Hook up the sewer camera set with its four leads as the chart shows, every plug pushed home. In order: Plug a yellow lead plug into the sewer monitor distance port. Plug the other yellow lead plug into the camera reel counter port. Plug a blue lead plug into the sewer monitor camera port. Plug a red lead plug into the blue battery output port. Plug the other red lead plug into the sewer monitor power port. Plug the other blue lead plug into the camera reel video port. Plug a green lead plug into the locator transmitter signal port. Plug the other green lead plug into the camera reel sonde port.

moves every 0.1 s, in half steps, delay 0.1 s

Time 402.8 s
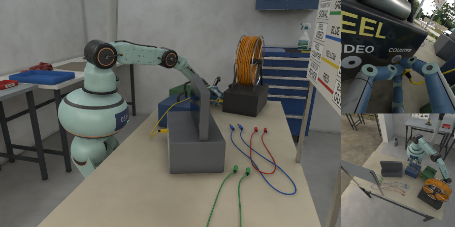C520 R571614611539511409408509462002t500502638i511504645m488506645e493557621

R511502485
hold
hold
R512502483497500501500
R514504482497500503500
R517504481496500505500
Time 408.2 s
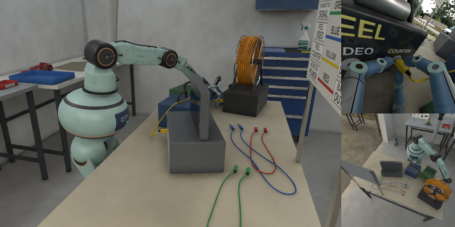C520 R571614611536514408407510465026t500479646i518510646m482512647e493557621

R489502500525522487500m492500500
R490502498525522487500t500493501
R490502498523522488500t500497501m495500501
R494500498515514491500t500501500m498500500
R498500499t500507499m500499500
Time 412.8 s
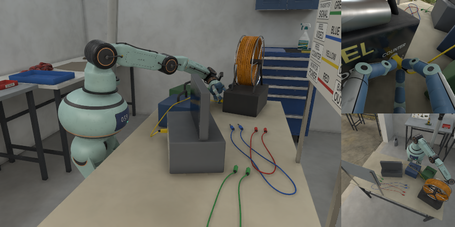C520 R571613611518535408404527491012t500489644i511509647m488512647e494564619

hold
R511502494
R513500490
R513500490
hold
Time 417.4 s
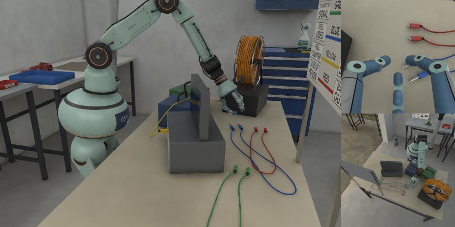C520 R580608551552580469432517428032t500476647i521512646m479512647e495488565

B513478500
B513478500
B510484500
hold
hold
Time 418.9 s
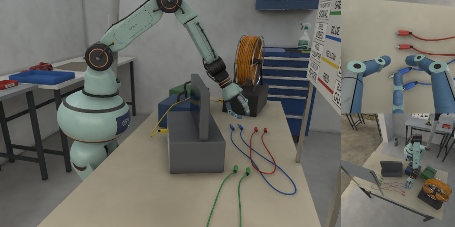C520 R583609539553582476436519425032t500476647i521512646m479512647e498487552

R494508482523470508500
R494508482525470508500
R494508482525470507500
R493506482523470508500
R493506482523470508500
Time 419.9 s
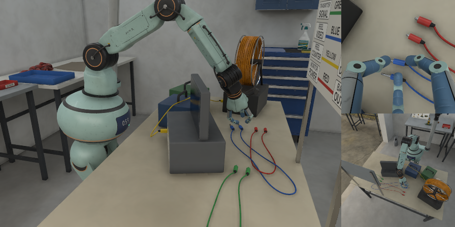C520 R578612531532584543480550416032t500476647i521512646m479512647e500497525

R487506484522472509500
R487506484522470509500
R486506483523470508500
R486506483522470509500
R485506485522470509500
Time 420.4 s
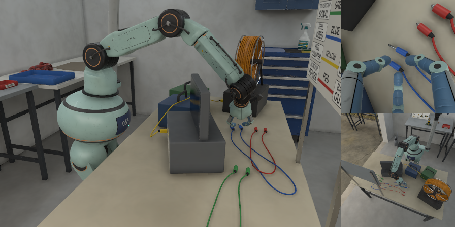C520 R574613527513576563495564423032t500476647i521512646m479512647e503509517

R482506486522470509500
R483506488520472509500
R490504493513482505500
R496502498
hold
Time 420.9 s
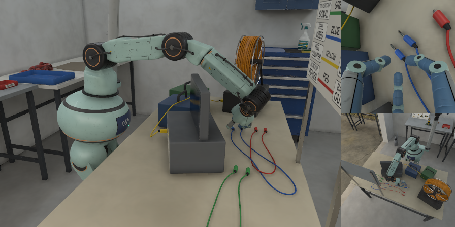C520 R569614524492566575507575435032t500476647i521512646m479512647e507530512

hold
R498500519500504500500t500501500i499500500m502499500
R497502538500506500500t500505498i495497498m506497497
R497504538500506500500t500501500i499499500m501499500
R498510525500506500500
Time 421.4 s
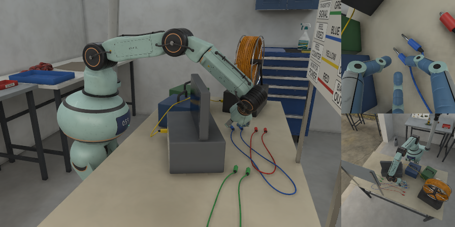C520 R569614530494566575505575435026t500479646i518511646m482510646e507526513

R499512513m498501501
R499514506
R499520502
R500524500
R501522498
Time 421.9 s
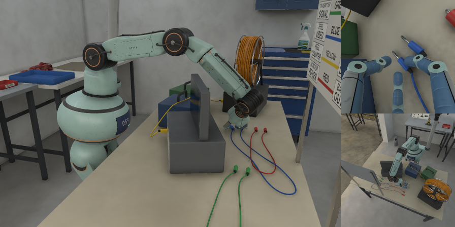C520 R568619532496566575503576435028t500478647i519511646m481511646e507526515

R500518500
Ri500501500
Rm500503501
Ri500504501
Rm499504501
Rt500505500i496501501m504501501
R499506502
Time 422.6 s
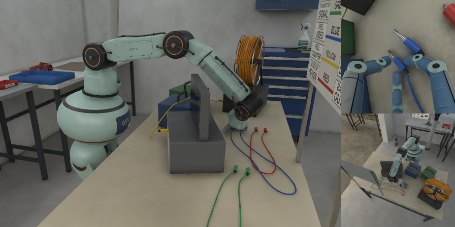C520 R569621532496566575503575434027t500478647i519509646m481508646e508528514

R499508502t500505500i496500501m504500501
Rt500505500i495500501m505500501
R499508502t500505500i495500501m504500501
R501508503t500503499i496501499m503501499
R501508503t500506497i491499496m508499496
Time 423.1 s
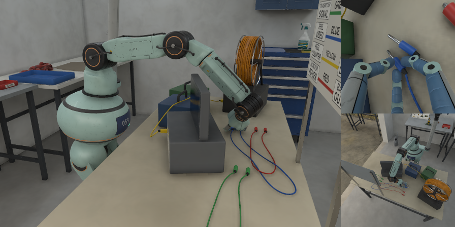C520 R569622532496566575504575434013t500485647i514505647m486504646e508529514

R499508502t500501500i497503500m502503500
R499508502t500499501
R499508502500500500500t500502499i494501499m505502499
Rt500507497i490499496m510499496
Ri489499495
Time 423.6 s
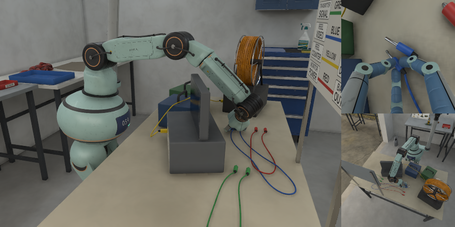C520 R569622532496566575504575435010t500487646i513503646m487503645e508529514

R499504502t500507497m510499496
R499496502
R499486502
R499476502
R500470500i490498496
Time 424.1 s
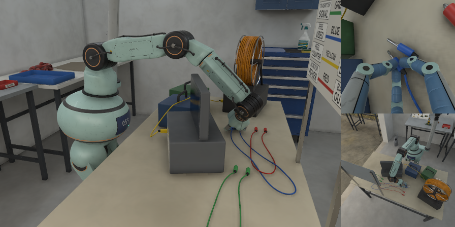C520 R569621532496566575504575434007t500491645i512504646m487503646e508528515

R500460500t500503499i491498496m509498496
R500454500t500502499
R498470499i492498496m508499497
Rt500501499i493499497m507499497
Rm506499498
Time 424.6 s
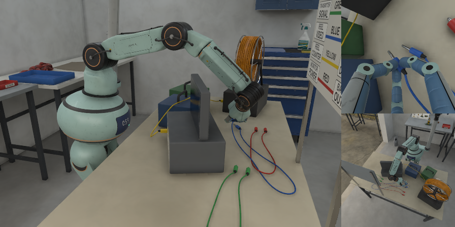C520 R569611532496566575504575434007t500491645i512504646m487504646e506520515

Rt500501500
R499494502m507498497
R499472506i492498496m508498496
R497450518499500497500i493499497m507498497
R485450550493502495500t500499500i494499498m506499498
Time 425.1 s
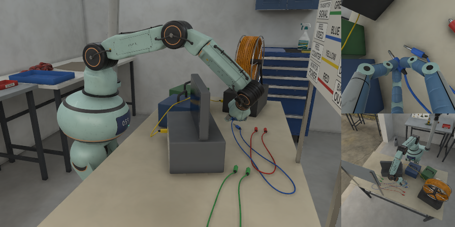C520 R569609533496566575504575434008t500491645i513504646m487504646e506518516

R474462580487504490500i495500498m505500498
R464466594482506486500t500498501i496500499m504500499
R453466589481508483500m504501499
R442464560477510482500t500499500i495500498m505500498
R435462525474510480500
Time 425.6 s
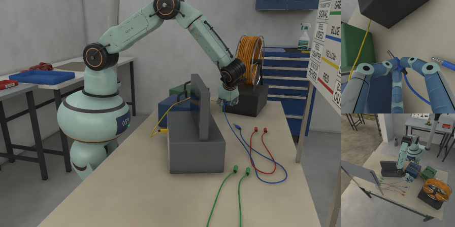C520 R561598552508574567508566425010t500489646i513505647m487505647e497490529

R434460496471510481500i496500499m504500499
R436460477470510483500t500501500i494499498m505499498
R432456465470510485500t500503499i491498496m508497496
R427454458469510487500t500498502i498502500m502501500
R419460455470508489500
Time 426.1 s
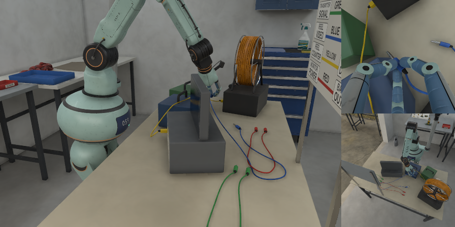C520 R544587550528586543510542410009t500490645i512504646m487506647e473466538

R411470453472508495500t500496502i498503501m503501500
R409480453478508500500t500498500i497502500m504500499
R406488449485506504500
R407498447496506509500
R433502463502506510500i500499499m500499500
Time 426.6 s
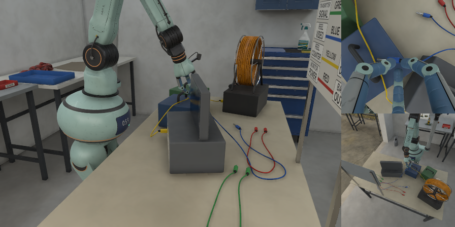C520 R520579536536591521504521402010t500487647i511508647m489507647e448454544

R473504482
R497502497i501499500m499500500
hold
hold
R500500500500500500500
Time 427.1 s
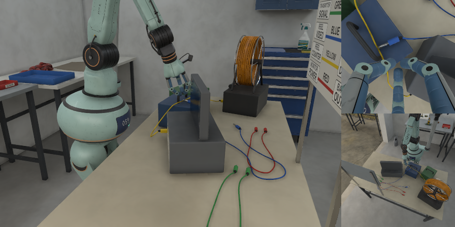C520 R511580531533592521501522402010t500487646i511507647m489507647e444453544

R496492498t500489500i510505500m490505500
R493482495
R493480495i508505500
R496490498t500497500
hold
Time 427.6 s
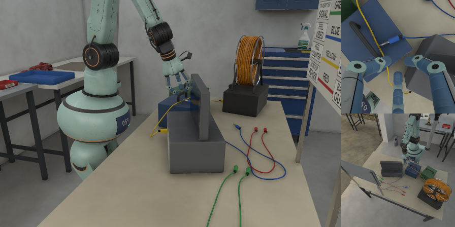C520 R510577531533592521501522402029t500476646i519511647m481511647e441452545

R500500500
hold
hold
hold
R472508488507502503500
R441516475517506507500
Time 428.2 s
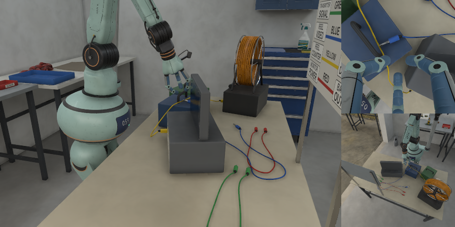C520 R510576530533592521501522402032t500476647i520512647m479512647e441452545

R421524462526508511500
R413530454529508513500
R408536450529510513500
R407540452528512512500
R406542456527514509500
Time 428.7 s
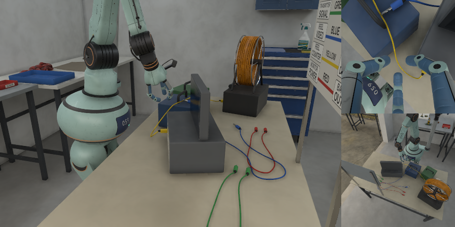C520 R489583521527588539491543410032t500476647i521512647m479512647e445454535

R403544458525514507500
R404548459524514506500
R404550461524514506500
R405552464524514506500
R403554467524514504500
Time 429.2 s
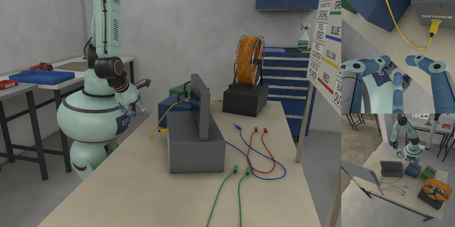C520 R461596509531576557476564427032t500476647i521512647m479512647e441468500

R409560474523514503500
R421566486519512502500
R456564507513508501500
R490556524506504502500
R505532519
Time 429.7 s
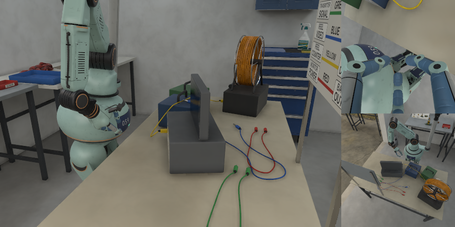C520 R443610505538565566469576443032t500476647i521512647m479512647e429484480

hold
hold
hold
R500480500
R500462500
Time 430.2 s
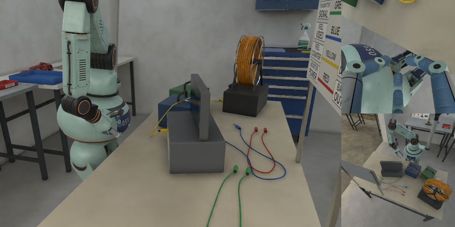C520 R443614508537565566468576443032t500476647i521512647m479512647e429487478

R500472500497500501500
R500496500
R500520500
R500536500503500499500
R500528500
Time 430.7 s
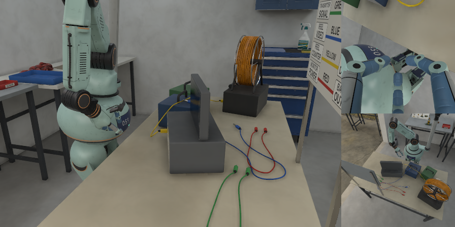C520 R443611508537567565468575442032t500476647i521512647m479512647e430483481

hold
hold
hold
R501470498500498500500
R503446499500494500500
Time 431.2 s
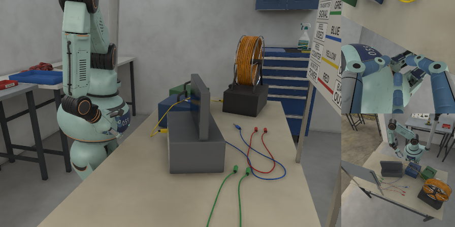C520 R443614508537566566468575443032t500476647i521512647m479512647e429487478

R506456501499484502500
R512478498497472501500
R516498494497464501500
R515510496499464502500
R516516498500464500500
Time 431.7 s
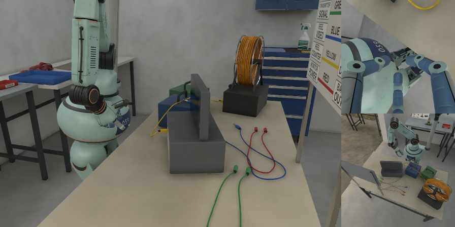C520 R445606507523567570479574436032t500476647i521512647m479512647e437480485

R516518498500464500500
R516520498502464501500
R516522498503464499500
R514522497503466499500
R513522499502468501500
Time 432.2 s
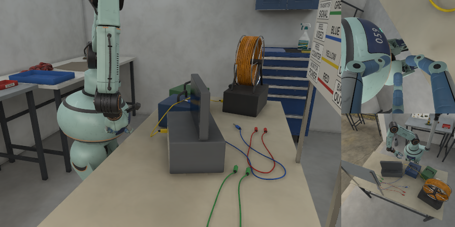C520 R449611507497566575502575434032t500476647i521512647m479512647e451486484

R509514499502480501500
hold
hold
hold
R519480517497496501500
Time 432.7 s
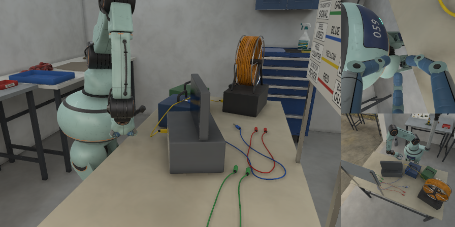C520 R450614507486565574512576436032t500476647i521512647m479512647e457489484

R540462534497490503500
R555448550495484502500
R562440555495484502500
R564436558494484504500
R565436561495482502500
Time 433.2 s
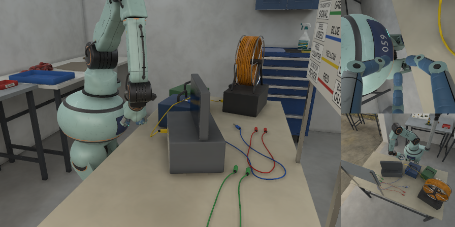C520 R461604516477568570517573434032t500476647i521512647m479512647e464479499

R565436561497482503500
R565436561497482503500
R568438560497482501500
R568440560497482501500
R575442558497480501500
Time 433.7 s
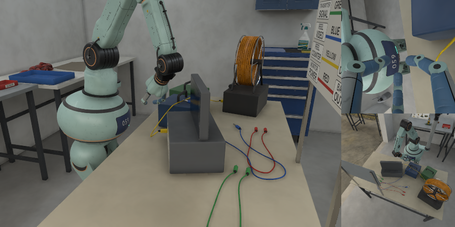C520 R478586532463571560528570434032t500476647i521512647m479512647e468466523

R579448553498480499500
R590458543500480500500
R600468532504480502500
R607482513506480502500
R606496495506480501500
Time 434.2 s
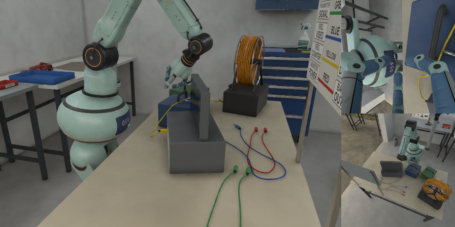C520 R501573545451572550540569439032t500476647i521512647m479512647e473467535

R605510478511480500500
R601520463512482498500
R585534449513484499500
R563544444513486499500
R526552465509492499500
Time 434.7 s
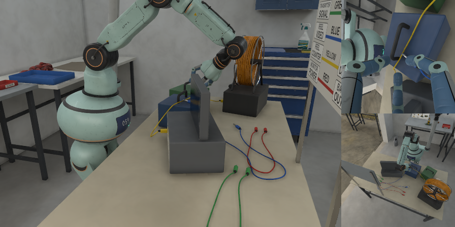C520 R527576539442567546550574454032t500476647i521512647m479512647e494486531

R492550494505496498500
R485530504
R493512501
hold
hold
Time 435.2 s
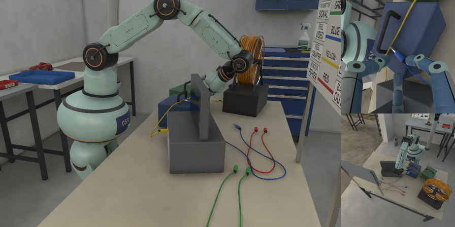C520 R529585535441566547552576460032t500476647i521512647m479512647e499494528

R485500511
R469502522500498500500
R469506522498496499500
R479510513497496501500
R491512507
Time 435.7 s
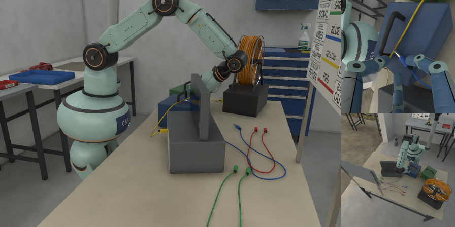C520 R524586539440566545553575460032t500476647i521512647m479512647e497490530

R497514503
R497520501
R500524500
R500522500
R500518500
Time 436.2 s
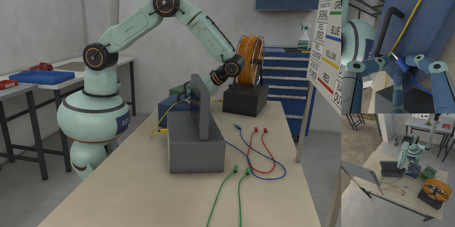C520 R523591539439566544553575460032t500476647i521512647m479512647e498492530

hold
Rm500504501
Ri501506501m500505501
Rm500506501
R497508503t500506500i495503501m505503501
Rt500503500i499504501m501504501
R497508503502500501500t500504498i494501499m506501499
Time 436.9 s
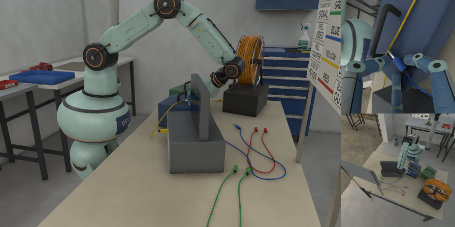C520 R523592539440566544553575460029t500477647i521508645m479508645e499493530

R497508503t500507497i489498496m512498496
hold
hold
Rt500502499i495500499m505500499
Rt500501500i494500499m505500499
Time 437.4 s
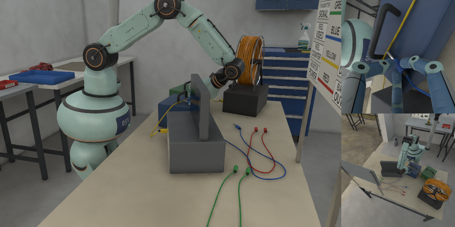C520 R523593539439566545553575461012t500486644i513505643m487505643e499493530

Rt500501500
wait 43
R500504500
hold
R497504501
R497506501
hold
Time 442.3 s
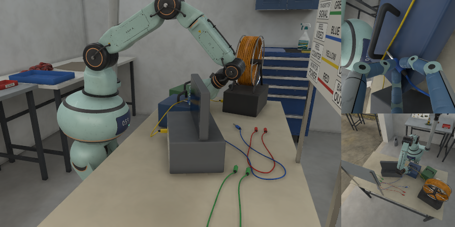C520 R523593539439566545553575461010t500487644i513503643m487503643e499494530

hold
Ri495502499
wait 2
R497498501
R497490501
R499484502
R500482500
Ri495499498
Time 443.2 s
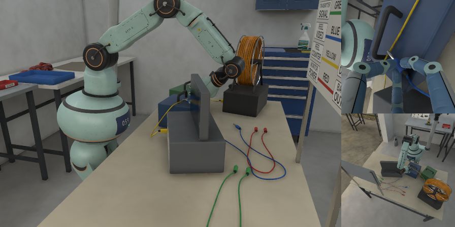C520 R523591540439566545553575461011t500487644i513505644m487505644e498492530

hold
R500500500
hold
hold
R513504495501490498500
R524506489500480496500
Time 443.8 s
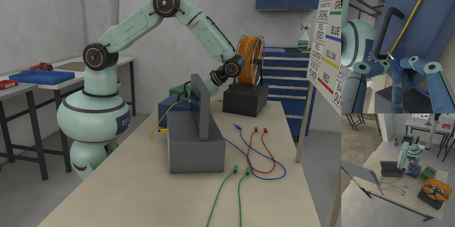C520 R523590539439566544553575461011t500487644i513505644m487505644e498492530

R529508488500478496500
R526510489502480496500
R517516492501486498500
R505520498
R500518500
